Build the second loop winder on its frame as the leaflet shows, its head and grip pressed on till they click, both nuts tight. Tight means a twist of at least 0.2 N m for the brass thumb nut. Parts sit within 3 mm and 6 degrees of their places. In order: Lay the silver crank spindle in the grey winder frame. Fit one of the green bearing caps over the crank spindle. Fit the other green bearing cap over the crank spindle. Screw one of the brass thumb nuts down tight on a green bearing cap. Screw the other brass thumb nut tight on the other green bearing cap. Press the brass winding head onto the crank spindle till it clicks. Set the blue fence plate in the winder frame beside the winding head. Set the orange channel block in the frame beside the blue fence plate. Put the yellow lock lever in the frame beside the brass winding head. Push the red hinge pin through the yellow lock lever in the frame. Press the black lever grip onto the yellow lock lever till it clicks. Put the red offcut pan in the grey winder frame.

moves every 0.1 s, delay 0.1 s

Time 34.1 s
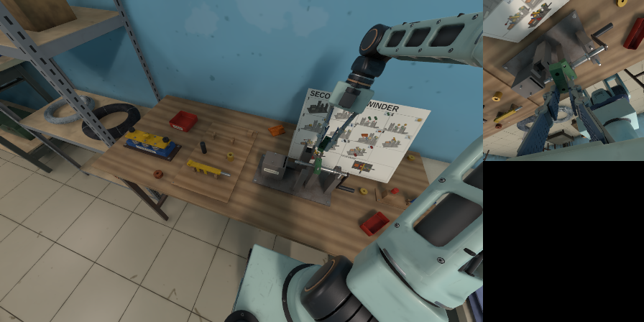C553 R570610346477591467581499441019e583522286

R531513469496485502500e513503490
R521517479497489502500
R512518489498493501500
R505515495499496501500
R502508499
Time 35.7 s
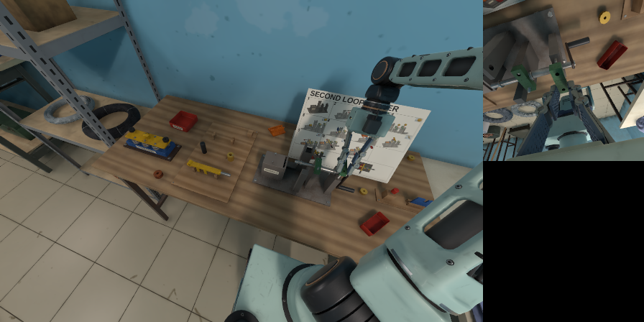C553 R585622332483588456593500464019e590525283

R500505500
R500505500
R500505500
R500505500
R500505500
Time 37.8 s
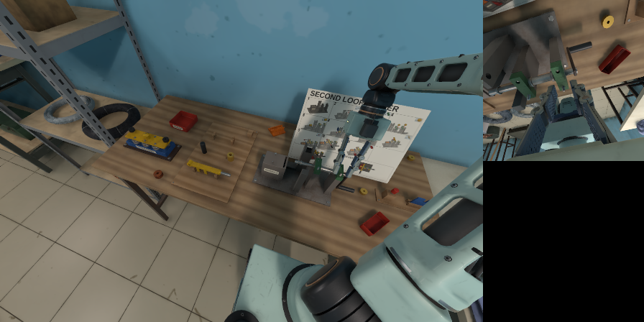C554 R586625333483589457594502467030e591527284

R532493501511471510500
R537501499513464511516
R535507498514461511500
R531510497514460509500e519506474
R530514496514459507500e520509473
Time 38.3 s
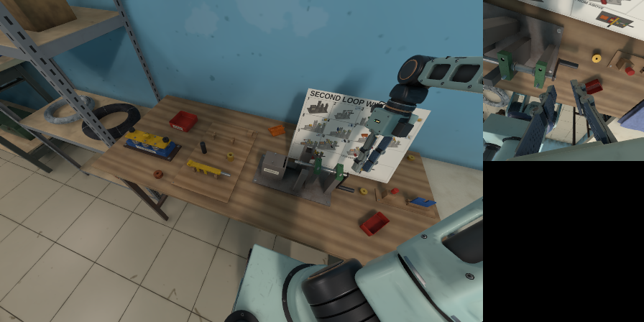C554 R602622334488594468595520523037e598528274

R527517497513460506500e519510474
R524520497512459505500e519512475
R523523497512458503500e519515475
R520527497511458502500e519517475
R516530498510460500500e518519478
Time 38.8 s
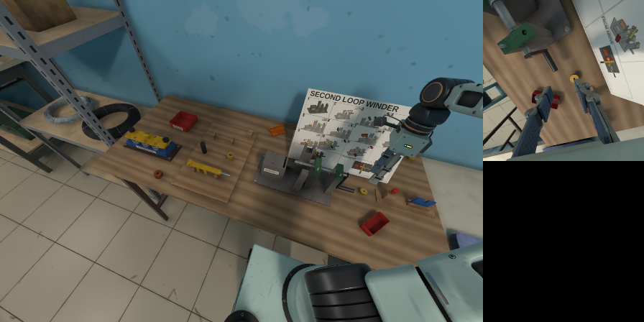C553 R616633332495599486547515587046e609534260

R512532499509464499500
R507529499507470499500
R504524499505479499500
R501515499503488499500
R500506499502495499500
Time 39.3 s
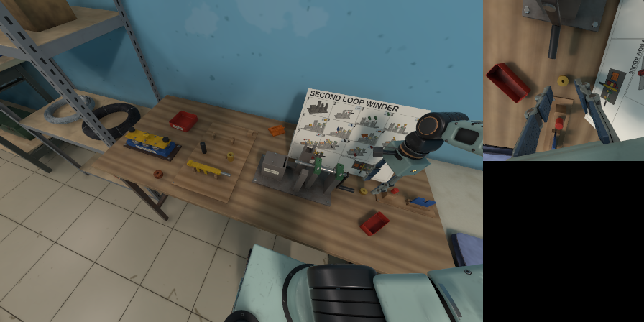C553 R622648331499600499488501599046e617544251

hold
R500500500500500500500
hold
hold
R499504499
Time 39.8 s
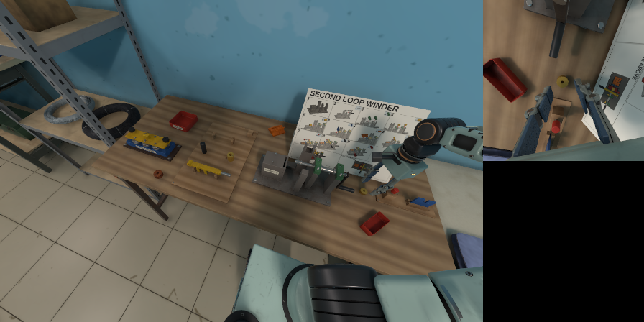C554 R622650331500600501483499598046e618545250

R498509499
R498515499499500500500
R498519500e506510506
R499517500e506510504
R500512500
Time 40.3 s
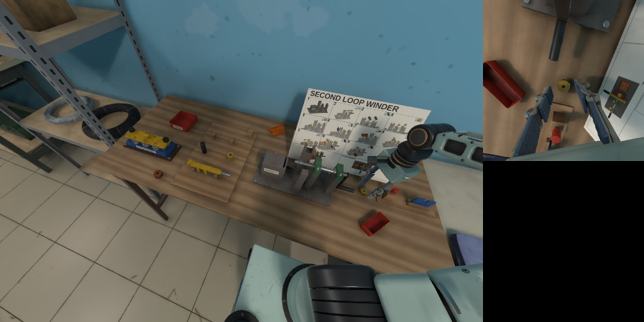C554 R621656330500600500483500599046e619548252

R500505500
hold
hold
R500500500500500500460
R500500500500500500460
R500500500500500500460
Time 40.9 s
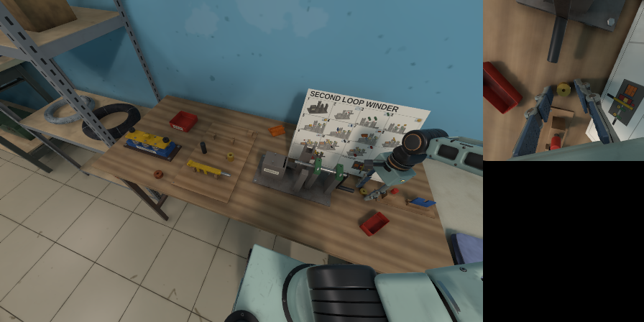C553 R621660330500600500483500599046e620550253

R500500500500500500461
hold
hold
hold
hold
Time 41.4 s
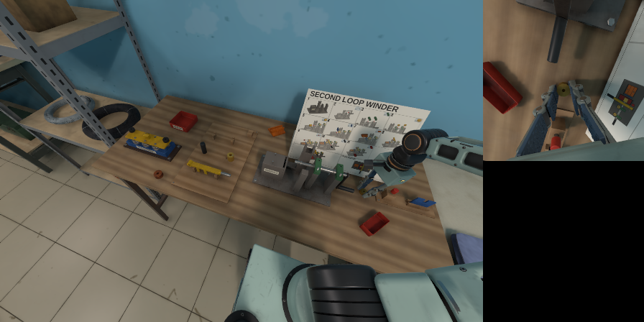C553 R621660330500600500483500599024e620550253

hold
hold
R500492500
R499482500500499500500
R497470500500494500500
R494461500500489500500e492486490
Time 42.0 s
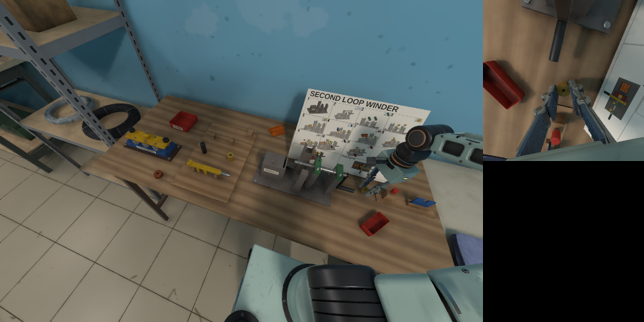C554 R621654330500600500481500598024e619547252

R488454501500485500500e490485490
R480452502500481500500e489483492
R472454504499478500500e489483496
R466459504499477500500e490486499
R458465505499476501500
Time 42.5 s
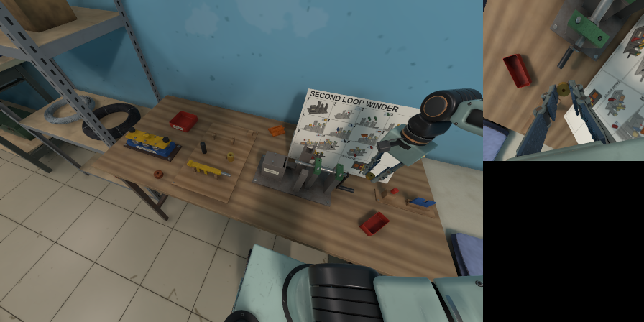C553 R610629332501600500449500586024e613538247

R454471506500476501500
R450477507500475501500
R448483506500476500500
R447490506500479501500
R448496507500481501500e497500522
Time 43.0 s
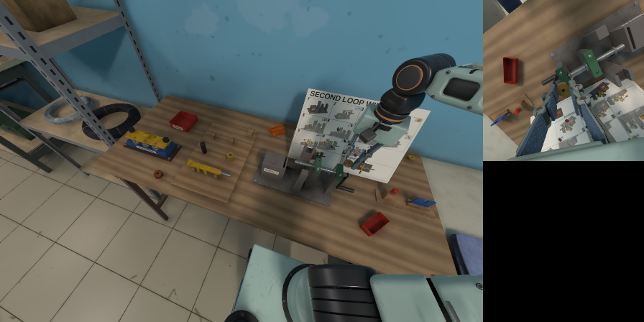C553 R584616335501600500416501554024e609532251

R459503506500486501500e499503521
R470508504500490501500
R483510502500494501500
R491509501500497501500
R497506500
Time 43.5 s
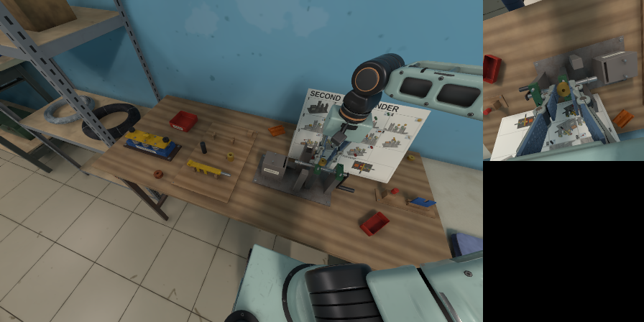C554 R567619337500600500406500535024e607532260

hold
R500500500
hold
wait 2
R501499499500499499500
R502500498
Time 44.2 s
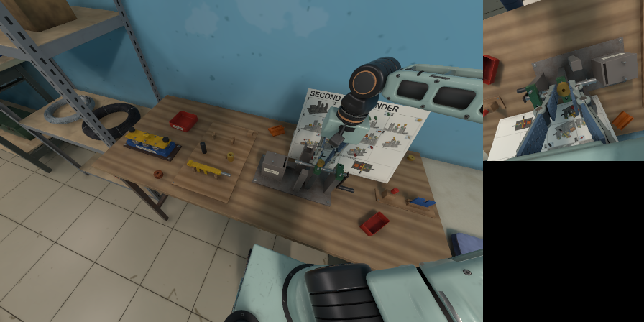C554 R566620337500600500406500535024e608533261

R502501498499500499500
R501503499
R500504500
R500505500
R500505500
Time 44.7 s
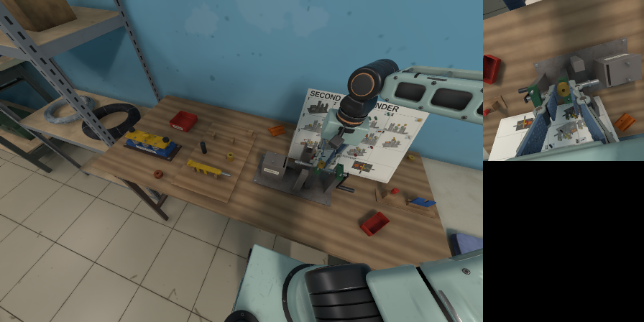C553 R567621336501600499406501535024e607533262

R499504500
R499504500
R500504500
R501504500
R500505500
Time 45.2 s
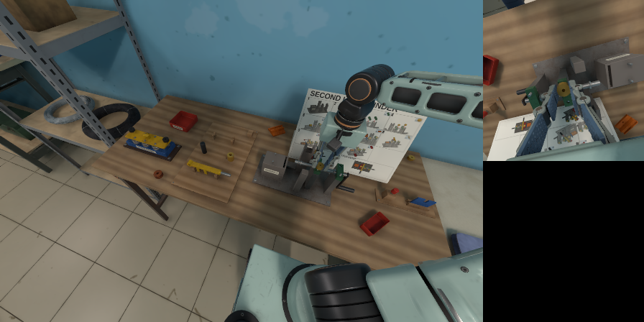C554 R567624336501600499406501535024e608533262

R500504500
hold
R500500500
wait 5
R500500500500523499500
R500500500500546499500
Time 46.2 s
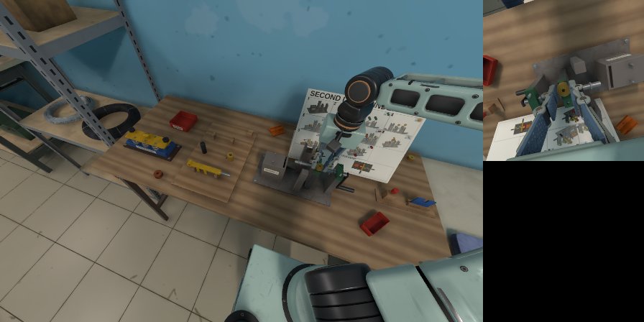C553 R567625336500600499406501535024e608534262

R500500500501554499500
R500500500501553499500
R501500500500554499500
R501500500500555499500
R501500499501554499500e471480499
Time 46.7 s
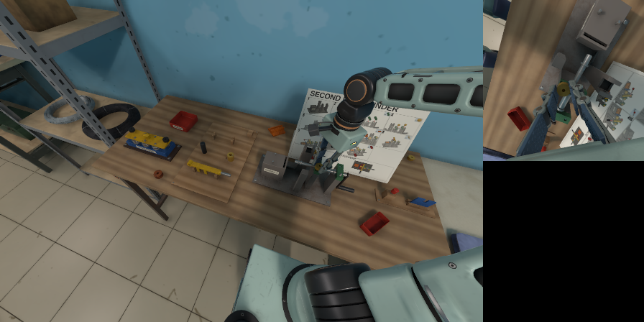C553 R567625336501600499474501597024e594520261

R501500499501554499500
R501500499500554499500
R501500499501555499500
R501500499501554499500
R501500499500553499500
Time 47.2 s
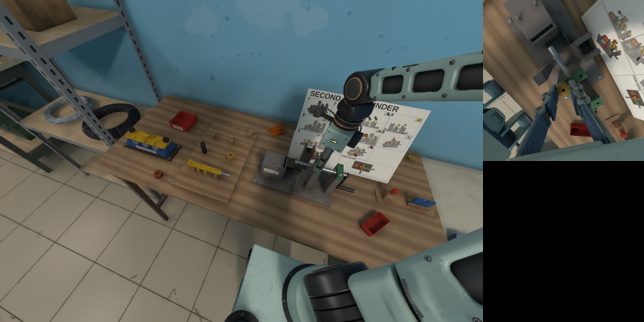C554 R567625336501600499571500571024e578511262

R501500498500554499500e478492502
R500500498501554499500
R500500498501554499500
R500500498500553499500
R500500498500553499500
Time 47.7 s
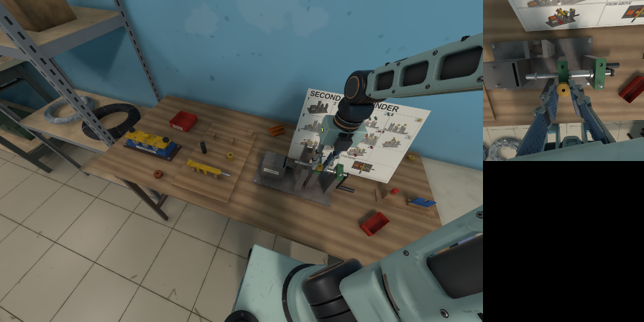C554 R567625337501600500597499475024e565506264

R500500498500554499500e491498502
R500500498500555499500
R500500498500554499500
R500500498500555499500
R500500498501554499500
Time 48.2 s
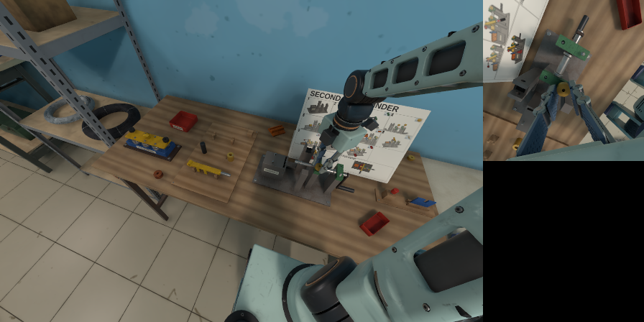C554 R567625337501600499529499404024e560505265

R500500498501554499500
R500500498501553500500
R500500498501553500500
R500501499501554499500e498500500
R500501499501554499500
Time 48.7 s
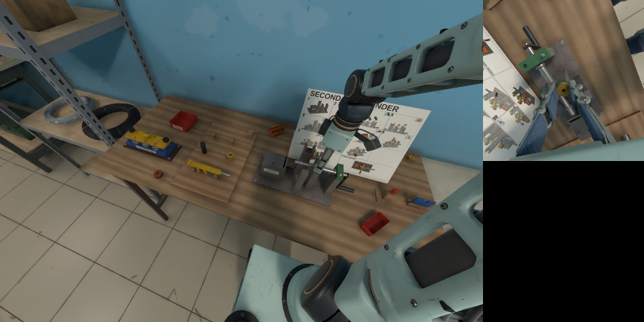C554 R567625336501600499433500426024e556505266

R500501499501551499500
R500500499501531499500
R500500499500511499500
hold
hold
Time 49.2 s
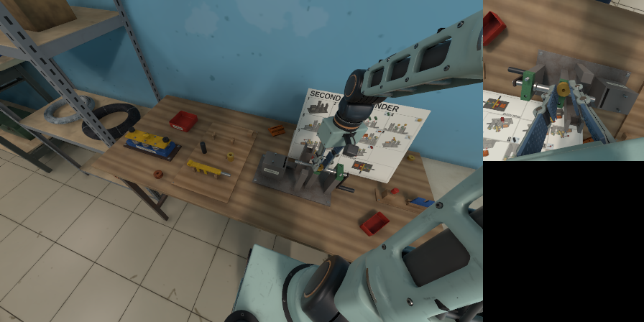C554 R567625336501600499401500486024e555505266

R500501499500477500512
R500501499499453500500
R500501499499445500500
R500500501500445500500
R500499500500445500500e507501498
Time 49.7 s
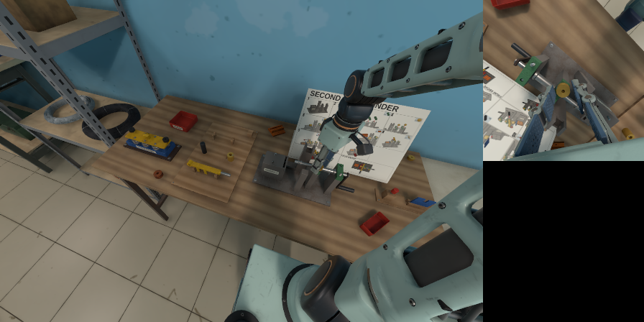C554 R567625336501600499423500436036e556505266

R500499500499446500500
R500500500499446500500
R500500500499444500500
R500500500499445500500
R500500501500445501500e511502498
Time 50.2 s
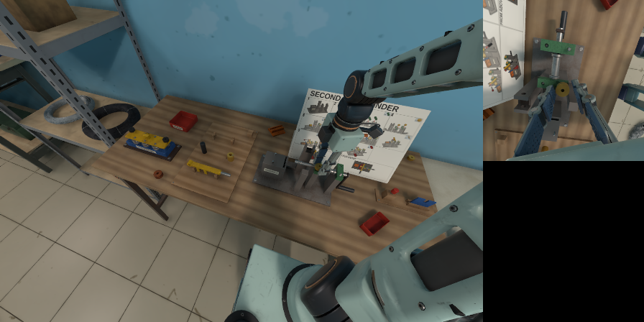C553 R567625336501600499517498401036e559505265

R500500500500445501500
R501500500499445500500
R500500500499446500500
R500500501499445500500e515504497
R500500500500445500500
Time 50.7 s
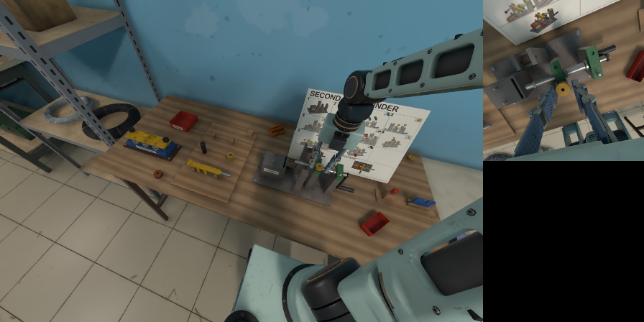C554 R567625336501600499594499465036e564506264

R500500500500445500500
R500500500499446500500e523507497
R500500500499446500500
R501500500499445500500
R499500500499445500500e531514497
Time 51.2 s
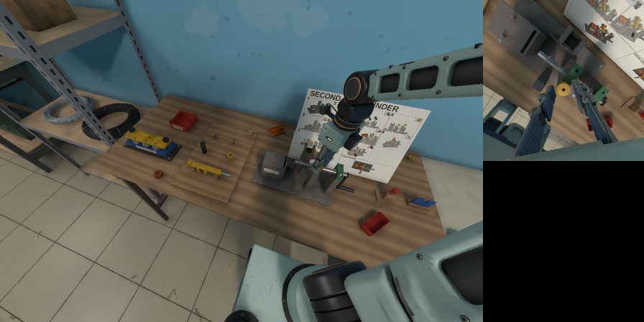C554 R567625336501600499577500564036e575510262

R500500500499446500500
R500500500500445500500
R500501500500445501500
R500501500499445500500
R500500501499446500500e531525503
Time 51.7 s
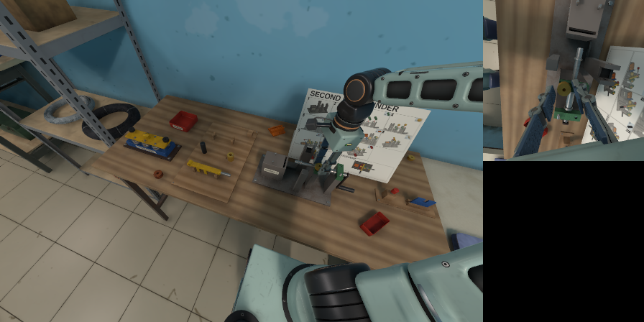C553 R567625336501600499482501598036e592519261

R499500500499445500500
R500501500500446500500
R500501500500453500464
R500500500500492500500
R500500500500533500500
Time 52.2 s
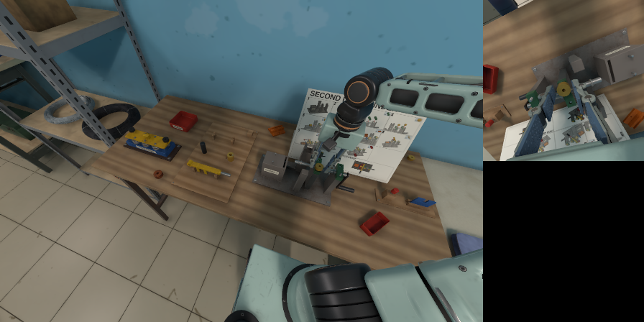C553 R567625336501600499408501539034e606532262

R500499500500552500500e477477498
R500499500500556500500
R500499499500556500500
R500499499500555499500
R500499499500555499500
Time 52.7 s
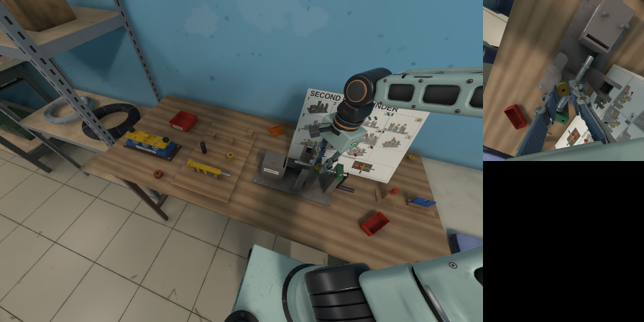C554 R567625336500600499468501595024e595521261

R500499499501554499500e469481500
R500499499500554499500
R500499499500555499500
R500499499501555499500
R500500499501555499500
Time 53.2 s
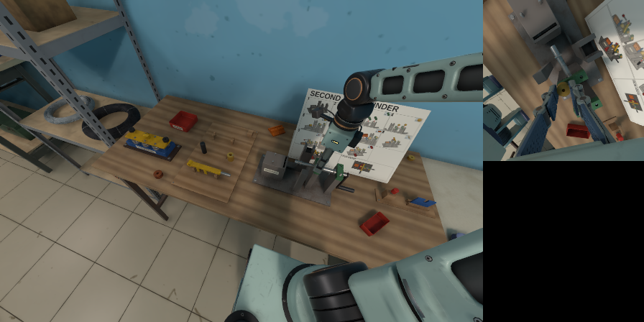C554 R567625336500600499566501575024e578511262

R500500499500555499500e477492503
R500500499500555499500
R500500498500555499500
R500500498500555499500
R500500498500554499500e488497501
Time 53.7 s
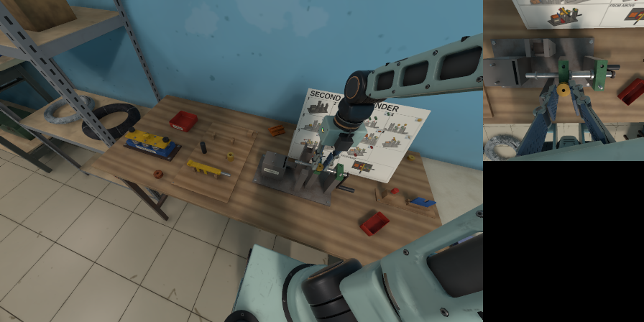C554 R567625337500600499598500479024e566507264

R500500498500554499500
R500500498500555499500
R500500498500556499500
R500500498500555499500
R500500498500556499500
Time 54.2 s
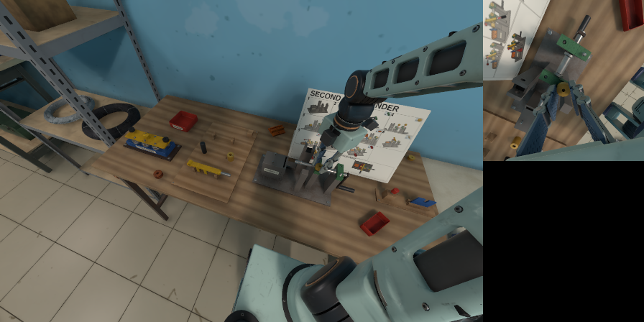C554 R567625336500600499532499405024e559505265

R500500498500555499500e495499501
R500500498500554499500
R500500498501554499500
R500500498501555499500
R500500498501554499500
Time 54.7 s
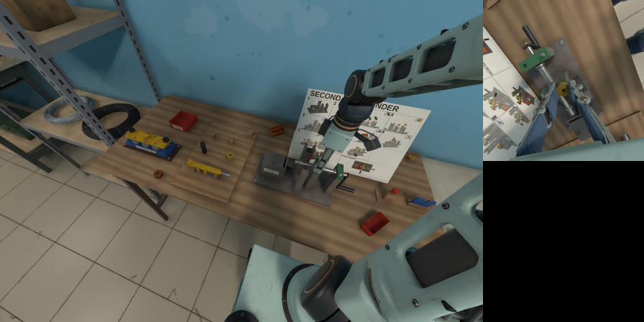C554 R567625336500600499433499426024e556505266

R500500498500551499500
R500500499500532499500
hold
R500500499500502499500
hold
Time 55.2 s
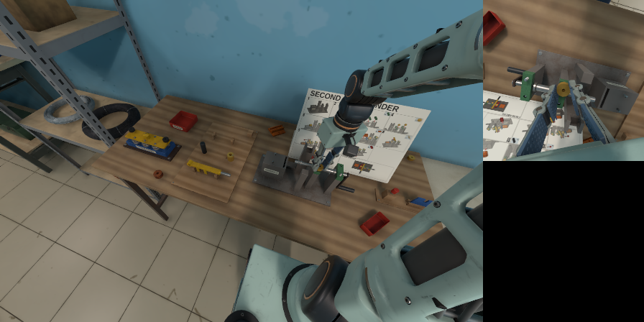C554 R567625337500600499401500486024e554505267

hold
R500500499500476499512
R500500499499453499500e506500498
R500500499499445500500
R501500500499445500500
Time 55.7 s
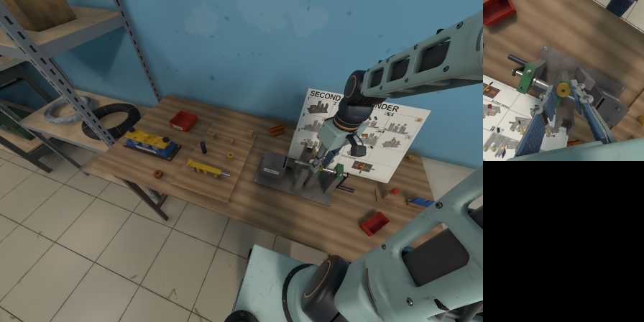C553 R567625336501600499411500454036e555505266

R500500500500444500500
R499500500500444500500
R500500500499445500500
R500500501499446500500e511502499
R501500501499445501500
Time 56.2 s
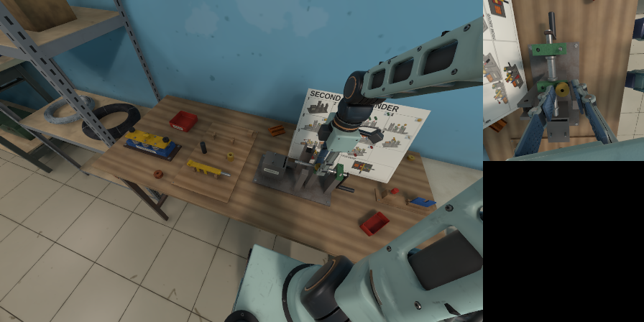C553 R567625336501600499496499400036e557505266

R501500500499446501500
R499500500499445500500
R499500500500445500500
R500500500500445500500e512503497
R501500500499445500500
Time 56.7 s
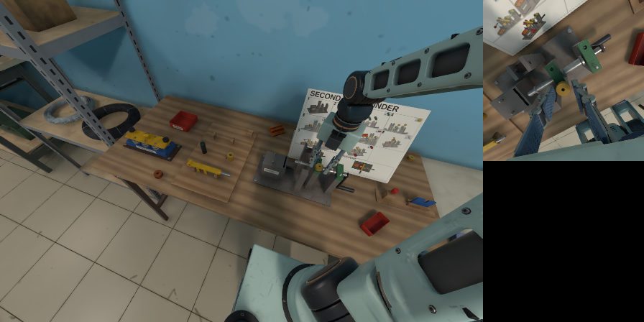C554 R567625336501600499585499447036e563506265

R500500500499445500500
R500500500499445500500
R500500500499446500500e522507497
R500500501499446501500
R500500500500445501500
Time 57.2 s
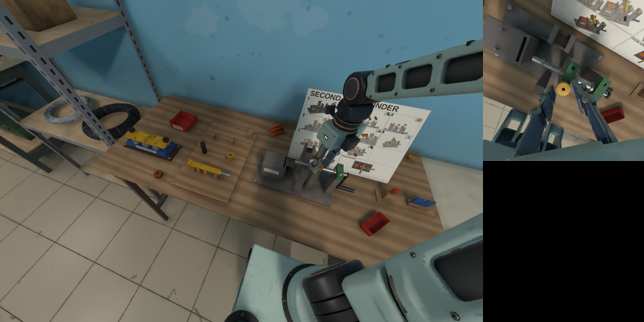C553 R567625336501600499588500547036e572508263

R500500500500446500500e528512496
R500500500500446500500
R500500500499445500500
R500500500499445500500
R500500500500446500500e533523500
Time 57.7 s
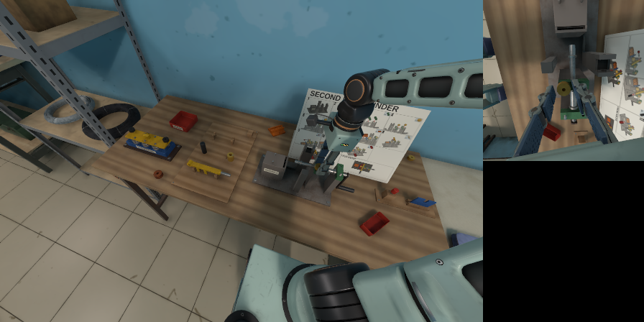C553 R567625336501600499504501600036e588516261

R501501500500446500500
R500501500499446500500
R499500500499446500500
R499500500500454500464
R500500499500492500500
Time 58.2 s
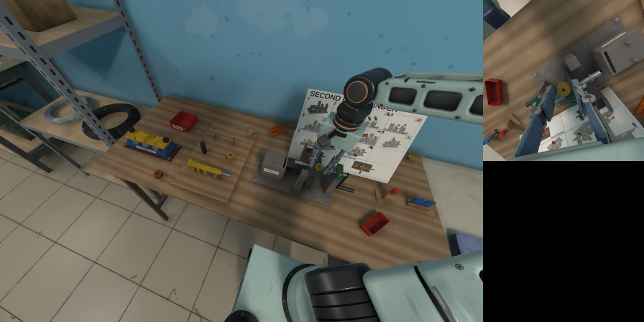C554 R567625336501600499415501553036e604529262

R500500500500533500500e486486498
R500500500500551500500
R501500500500555500500
R501500500500555499500
R501500500501555499500
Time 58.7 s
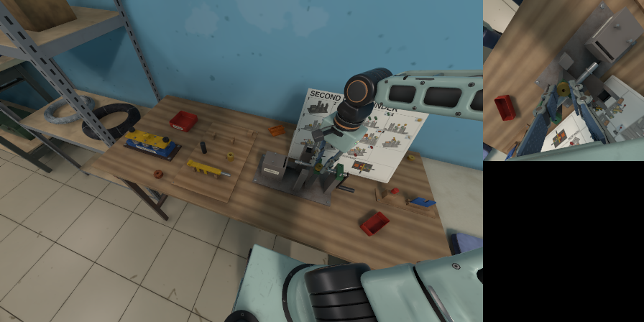C553 R567625336500600499449501586024e597523262

R501500499501554499500
R501500499500555499500e469481501
R501500499500555499500
R501500499500555499500
R501500499500555499500
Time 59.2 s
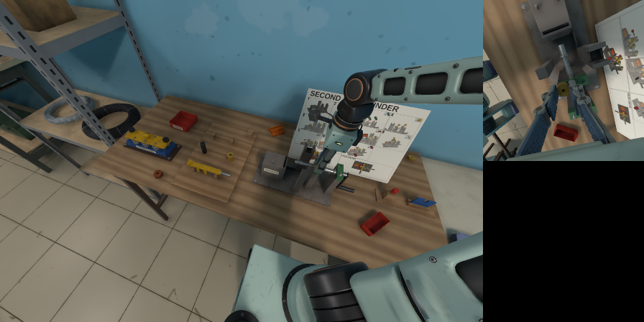C554 R567625337500600499550501587024e581512262

R501500498500555499500e474490502
R501500498500556499500
R500500498500555499500
R500500498500554499500
R500500498500555499500e485495502
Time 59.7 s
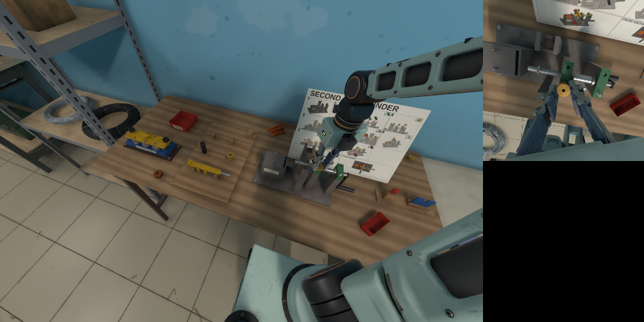C554 R567625337500600499600500501024e568507264

R500500498500555499500
R500500498500555499500
R500500498500554499500
R500500498500554499500
R500500498500556499500e493499501
